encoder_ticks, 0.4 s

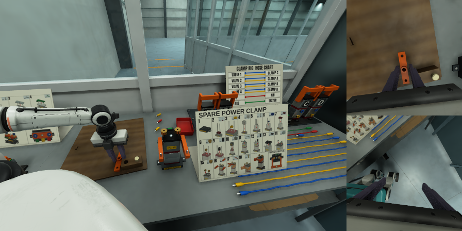R joints 144 75 -100 128 -51 114 -120, 260 -310 327, 0 0 -100, 0 -100 0, 128. L joints 82 102 -102 121 80 -72 63, 275 469 24, 0 0 -100, 68 -73 0, 34. Torso joints 373. Base. Head 36 36. Camera 141 51 538, 65 48 -59, 59 -81 0
3684,2905,912,3505,1463,3340,682,128,2976,3214,883,3430,2962,1233,2768,34,373,0,0,2048,2458,2458

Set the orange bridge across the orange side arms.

3684,2905,912,3505,1463,3340,682,128,2975,3215,883,3431,2959,1234,2769,0,373,0,0,2048,2458,2459
